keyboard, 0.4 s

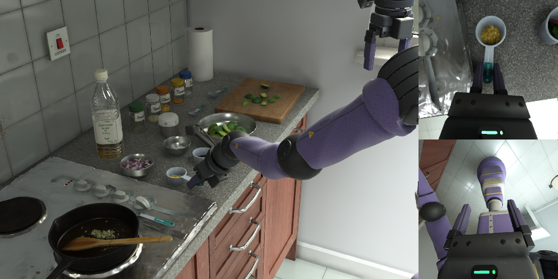R 335 321 923, 0 100 0, 93 0 38, 68. L -45 642 999, -54 76 37, 69 14 71, 17. Camera 659, -1 47 88, 100 2 0

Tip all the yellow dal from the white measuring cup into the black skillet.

L> r13 x17
